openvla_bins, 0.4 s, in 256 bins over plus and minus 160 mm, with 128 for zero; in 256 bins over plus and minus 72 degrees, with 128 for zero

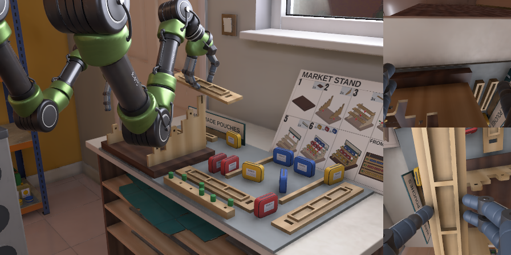R 34 -145 1315, 10 88 46, -82 33 -47, 37, tips 0 -27 145, 12 28 147, -12 28 146. L -250 -103 1592, 31 93 21, 80 -38 47, 126, tips 0 75 145, 12 -74 147, -12 -74 147. Base. Camera 1419, -3 -94 -33

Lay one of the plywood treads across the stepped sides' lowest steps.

41 170 139 123 125 129 45 128 128 128 128 128 128 128 128 128 128 128 128 128 128 128 255 128 128 128 128 128 128 128 128 128 128 128 128
